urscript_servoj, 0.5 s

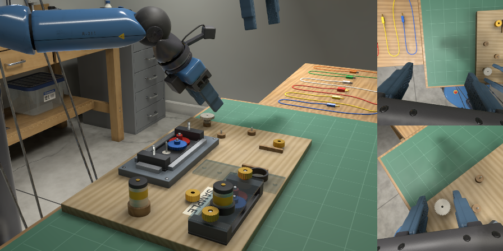R joints -18 -9 100 15 -55 155, 471 -39 75, 49 39 -78, 62 -78 0, 46. L joints -10 24 95 4 -107 155, 592 110 230, 19 -10 -98, -59 -80 -3, 94. Torso joints 831. Base. Camera 501 -938 370, -8 93 -37, 100 8 0
servoj([-0.3121, -0.1629, 1.7498, 0.2671, -0.9609, 2.7020]) # right
rq_move(130) # right
servoj([-0.1736, 0.4158, 1.6550, 0.0743, -1.8647, 2.7046]) # left
rq_move(0) # left
set_torso([0.831])
set_base([0.000, 0.000, 0.0000])

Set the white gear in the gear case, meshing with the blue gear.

servoj([-0.3094, -0.1571, 1.6760, 0.2829, -0.8968, 2.6755]) # right
set_base([0.000, 0.000, 0.0002])
